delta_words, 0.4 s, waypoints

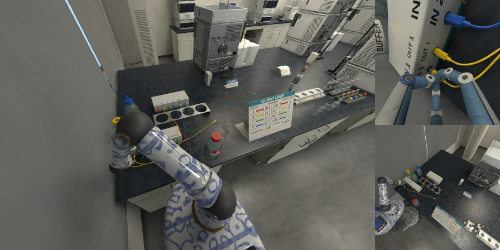R -390 747 364, -31 80 51, 11 56 -82, 0, tips 0 -2 137, 10 2 143, -10 2 143. Base. Camera 796, 0 75 66, 100 0 0

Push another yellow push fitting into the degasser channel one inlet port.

R left 1 away 4 open 20t500510492i470487474m529487474
